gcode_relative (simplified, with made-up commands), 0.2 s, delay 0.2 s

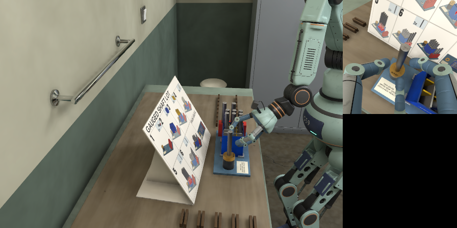R 494 215 135, 82 2 -58, -16 -95 -26, 40, tips 0 -28 146, 24 14 146, -24 14 146. Base. Camera 873 1107 750, -15 -87 -47, -98 18 -3

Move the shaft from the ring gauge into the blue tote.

G91 G1 X3.7 Y-1.8 Z9.1 A3.0 B10.2 C3.7 S40.0
